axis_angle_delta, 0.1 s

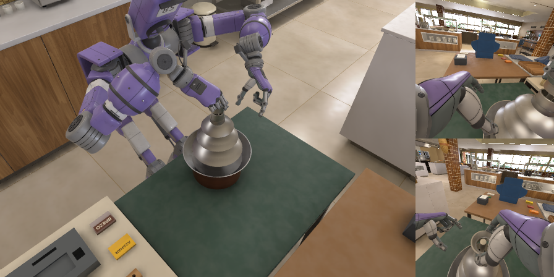R 501 -86 346, 1 47 -88, 100 -1 0, 28, tips 14 16 124, 15 74 125, 6 45 63, -10 43 56. L 541 45 261, 0 -64 -77, -100 0 0, 53, tips 15 0 125, 15 -93 126, 6 -44 74, -10 -40 66. Base. Camera 946 -652 977, -44 51 -74, 77 64 -1

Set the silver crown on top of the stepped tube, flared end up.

right position: 0.0 0.0 -0.3; rotation: 0.97 0.25 0.00 1.1; gripper: 1.3; thumb: 0.2 2.2 -0.4; index: 0.3 -2.2 -0.5; middle: 0.0 0.0 0.0; ring: 0.0 0.0 0.0
left position: 0.0 0.0 0.0; gripper: 5.3; thumb: 0.0 0.0 0.0; index: 0.0 0.0 0.0; middle: 0.0 0.0 0.0; ring: 0.0 0.0 0.0
base: 0.0 0.0 0.0
